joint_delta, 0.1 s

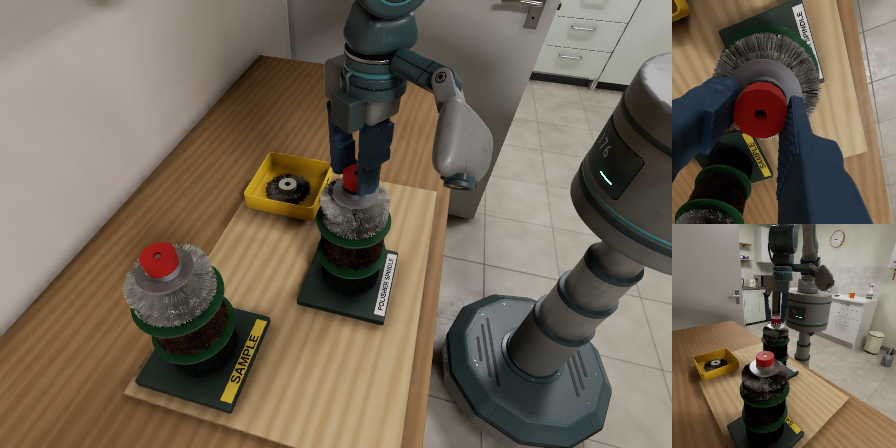R joints -23 44 87 0 49 -22, 605 240 1106, -1 0 -100, -70 71 0, 34. Torso joints 387. Camera 604 626 1443, 7 -67 -74, -99 -11 1

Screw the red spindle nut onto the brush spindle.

R502508486509502774466
